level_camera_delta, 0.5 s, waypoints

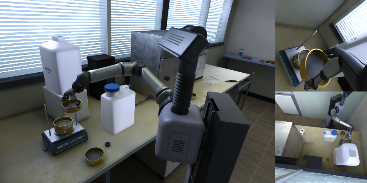R -347 489 862, -2 100 1, -89 -2 46, 81, tips 13 -18 99, 18 94 101, 3 94 103, -10 92 102. Base. Camera 769, 2 41 91, 100 -5 0

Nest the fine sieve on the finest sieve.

R435580515500497501500t497511503i499488504m501493501r500494501 B500500500
